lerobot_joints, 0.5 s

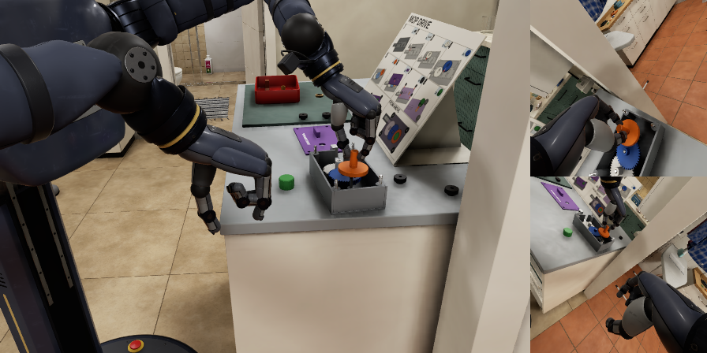R joints 100 54 -95 127 77 -56 32, 452 -107 1006, 0 0 -100, 69 72 0, 27, tips 15 17 124, 15 75 125, 6 43 74, -10 41 66, -21 39 59. L joints 116 51 -122 117 63 -55 71, 541 195 976, 0 0 -100, -99 10 0, 1, tips 15 -37 124, 16 -61 125, 7 -45 63, -10 -42 56, -22 -42 51. Torso joints 674. Base. Camera 656 -509 1286, -34 83 -45, 93 36 -4
{"right_j1.pos": 99.5, "right_j2.pos": 54.4, "right_j3.pos": -95.3, "right_j4.pos": 127.0, "right_j5.pos": 77.0, "right_j6.pos": -56.0, "right_j7.pos": 32.1, "right_grip.pos": 28, "right_thumb_x.pos": 15.3, "right_thumb_y.pos": 17.5, "right_thumb_z.pos": 124.4, "right_index_x.pos": 15.2, "right_index_y.pos": 75.4, "right_index_z.pos": 125.2, "right_middle_x.pos": 6.5, "right_middle_y.pos": 43.1, "right_middle_z.pos": 73.7, "right_ring_x.pos": -9.8, "right_ring_y.pos": 40.6, "right_ring_z.pos": 65.6, "right_little_x.pos": -21.5, "right_little_y.pos": 39.3, "right_little_z.pos": 59.4, "left_j1.pos": 115.8, "left_j2.pos": 50.6, "left_j3.pos": -122.3, "left_j4.pos": 116.9, "left_j5.pos": 63.0, "left_j6.pos": -54.7, "left_j7.pos": 71.2, "left_grip.pos": 1, "left_thumb_x.pos": 15.2, "left_thumb_y.pos": -36.8, "left_thumb_z.pos": 124.1, "left_index_x.pos": 16.1, "left_index_y.pos": -60.7, "left_index_z.pos": 125.2, "left_middle_x.pos": 6.9, "left_middle_y.pos": -44.7, "left_middle_z.pos": 63.0, "left_ring_x.pos": -10.4, "left_ring_y.pos": -42.2, "left_ring_z.pos": 56.1, "left_little_x.pos": -21.8, "left_little_y.pos": -41.6, "left_little_z.pos": 51.2, "t1.pos": 673.5, "forward.pos": 0.0, "left.pos": 0.0, "turn_left.pos": 0.0}

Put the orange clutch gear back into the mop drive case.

{"right_j1.pos": 99.5, "right_j2.pos": 54.4, "right_j3.pos": -95.3, "right_j4.pos": 127.0, "right_j5.pos": 77.0, "right_j6.pos": -56.0, "right_j7.pos": 32.1, "right_grip.pos": 28, "right_thumb_x.pos": 15.2, "right_thumb_y.pos": 17.6, "right_thumb_z.pos": 124.4, "right_index_x.pos": 15.2, "right_index_y.pos": 75.2, "right_index_z.pos": 125.2, "right_middle_x.pos": 6.5, "right_middle_y.pos": 43.4, "right_middle_z.pos": 73.5, "right_ring_x.pos": -9.8, "right_ring_y.pos": 40.6, "right_ring_z.pos": 65.6, "right_little_x.pos": -21.1, "right_little_y.pos": 38.5, "right_little_z.pos": 58.9, "left_j1.pos": 114.8, "left_j2.pos": 50.6, "left_j3.pos": -122.4, "left_j4.pos": 117.3, "left_j5.pos": 61.4, "left_j6.pos": -54.5, "left_j7.pos": 72.3, "left_grip.pos": 0, "left_thumb_x.pos": 16.3, "left_thumb_y.pos": -47.7, "left_thumb_z.pos": 120.5, "left_index_x.pos": 16.7, "left_index_y.pos": -50.7, "left_index_z.pos": 121.7, "left_middle_x.pos": 6.9, "left_middle_y.pos": -44.8, "left_middle_z.pos": 63.0, "left_ring_x.pos": -10.5, "left_ring_y.pos": -42.2, "left_ring_z.pos": 55.7, "left_little_x.pos": -21.4, "left_little_y.pos": -41.7, "left_little_z.pos": 51.3, "t1.pos": 673.5, "forward.pos": 0.0, "left.pos": 0.0, "turn_left.pos": 0.0}
